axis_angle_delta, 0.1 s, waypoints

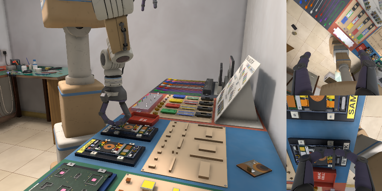R 59 -318 833, 0 -1 -100, -72 69 0, 3, tips 0 -10 130, 0 9 131. L 396 100 1287, 0 0 -100, 0 -100 0, 126, tips 0 75 146, 0 -74 147. Base. Camera -169 -1044 1145, 41 88 -26, 91 -42 0

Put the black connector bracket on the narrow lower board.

right position: -0.1 0.1 -0.5; rotation: 0.76 -0.64 0.02 0.3; gripper: 0.0; thumb: 0.0 0.4 -0.2; index: 0.0 -0.7 -0.4
left position: 0.1 0.0 0.0; rotation: -0.71 -0.69 -0.09 0.1
base: 0.0 0.0 0.0
